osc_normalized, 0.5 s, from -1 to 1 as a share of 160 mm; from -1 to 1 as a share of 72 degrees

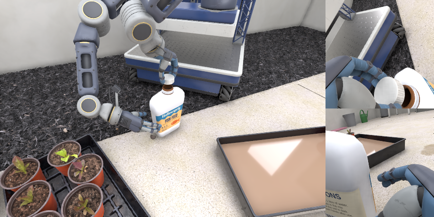R 630 9 95, -74 45 -50, 51 86 1, 79, tips 13 -6 104, 20 85 105, 6 85 105, -8 34 55. L 564 49 252, 0 0 -100, 96 -29 0, 37, tips 13 -14 105, 20 -64 105, 5 -63 105, -9 -36 47. Camera 1054 223 545, -72 -28 -64, -36 93 0

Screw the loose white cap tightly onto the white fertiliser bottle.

[-0.031, 0.023, -0.023, 0.000, 0.000, 0.000, -0.64, 0.001, 0.045, 0.001, -0.005, -0.043, -0.002, 0.000, -0.037, 0.000, 0.000, 0.000, 0.000, -0.010, 0.003, -0.038, 0.030, -0.072, 0.000, 0.45, 0.000, 0.000, 0.000, 0.000, 0.000, 0.000, 0.000, 0.000, 0.000, 0.000, 0.000, 0.000]
